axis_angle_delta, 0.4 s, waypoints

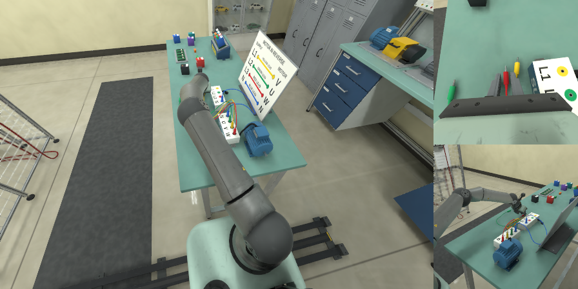R 870 41 27, 64 -4 -76, -5 -100 0, 20. Camera 4 134 653, 58 -13 -80, -22 -98 0

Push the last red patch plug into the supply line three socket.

position: 0.0 0.4 -0.4; rotation: 0.44 -0.79 0.43 0.1
